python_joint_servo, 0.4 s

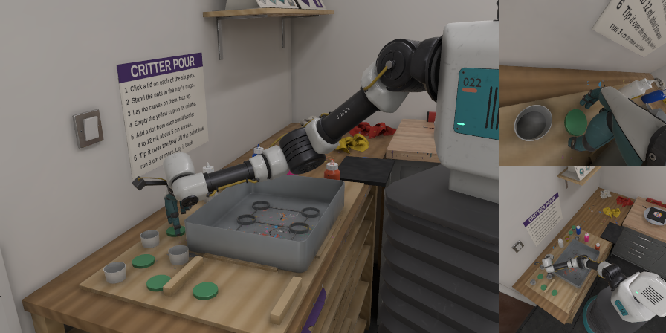R joints 8 49 65 11 -83 95, 315 -701 37, 0 0 -100, -31 -95 0, 68, tips 15 5 125, 24 88 126, 7 89 126, -10 40 66, -21 39 60. Torso joints 445. Base. Camera 762 333 568, -54 -78 -32, -81 58 -4
arm.servo_j([0.135, 0.847, 1.137, 0.197, -1.440, 1.656])
arm.gripper.move(0.068)
arm.move_thumb(0.015, 0.005, 0.125)
arm.move_index(0.024, 0.088, 0.126)
arm.move_middle(0.007, 0.089, 0.126)
arm.move_ring(-0.010, 0.040, 0.066)
arm.move_little(-0.021, 0.039, 0.060)
torso.move(0.445)
base.move(0.000, 0.000, 0.000)

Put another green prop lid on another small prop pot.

arm.servo_j([0.149, 0.822, 1.096, 0.167, -1.407, 1.654])
arm.gripper.move(0.045)
arm.move_thumb(0.015, 0.017, 0.125)
arm.move_index(0.024, 0.076, 0.126)
arm.move_middle(0.007, 0.075, 0.126)
